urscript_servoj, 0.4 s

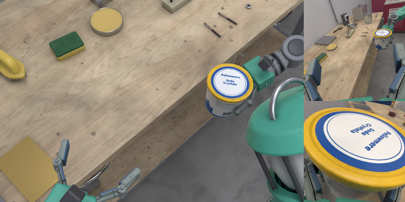R joints 83 88 82 136 -31 -25 103, 360 -226 994, 27 91 -30, 96 -28 0, 102. L joints 140 77 62 142 123 15 -11, 367 155 1215, 40 -90 -17, -91 -40 0, 116. Torso joints 287. Camera 140 257 1810, 36 -35 -86, -69 -72 1
servoj([1.4434, 1.5443, 1.4279, 2.3788, -0.5375, -0.4377, 1.7977]) # right
rq_move(31) # right
servoj([2.4425, 1.3399, 1.0884, 2.4754, 2.1541, 0.2643, -0.1849]) # left
rq_move(0) # left
set_torso([0.287])

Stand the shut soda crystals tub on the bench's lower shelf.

servoj([1.4711, 1.5482, 1.4112, 2.3826, -0.5418, -0.4417, 1.8110]) # right
rq_move(65) # right
servoj([2.4419, 1.3371, 1.0984, 2.4718, 2.1554, 0.2686, -0.1781]) # left
set_torso([0.268])
